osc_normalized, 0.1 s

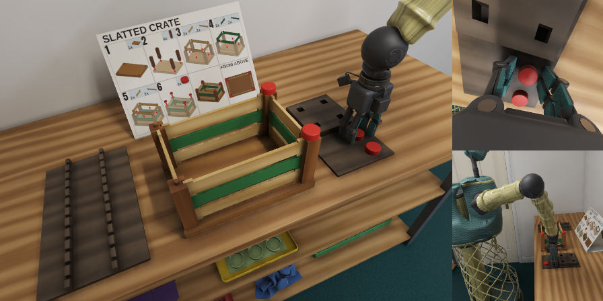R 526 -403 828, 1 0 -100, -22 -97 0, 52. Base. Camera 231 170 1361, 61 -35 -71, -57 -82 -9

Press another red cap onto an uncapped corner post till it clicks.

[0.000, 0.000, 0.000, 0.000, 0.000, 0.000, 0.79, 0.000, 0.000, 0.000]
